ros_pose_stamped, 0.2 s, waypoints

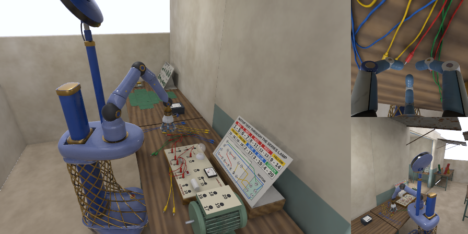R 373 304 46, 0 -1 -100, 8 -100 1, 29, tips 0 -22 133, 19 11 132, -19 11 133. Base. Camera 472 -1036 909, -3 88 -48, 100 3 1
pose: {position: {x: 0.3730, y: 0.3039, z: 0.0459}, orientation: {x: 0.999, y: 0.040, z: 0.000, w: 0.003}}
gripper: {position: 0.0285}
thumb: {thumb_x: 0.0000, thumb_y: -0.0223, thumb_z: 0.1331}
index: {index_x: 0.0191, index_y: 0.0111, index_z: 0.1324}
middle: {middle_x: -0.0194, middle_y: 0.0112, middle_z: 0.1330}
base: {forward: 0.0000, left: 0.0000, turn_left: 0.000}

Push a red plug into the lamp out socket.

pose: {position: {x: 0.3748, y: 0.3032, z: 0.0407}, orientation: {x: 0.999, y: 0.040, z: 0.000, w: 0.003}}
gripper: {position: 0.0286}
thumb: {thumb_x: 0.0000, thumb_y: -0.0226, thumb_z: 0.1336}
index: {index_x: 0.0192, index_y: 0.0114, index_z: 0.1327}
middle: {middle_x: -0.0195, middle_y: 0.0111, middle_z: 0.1329}
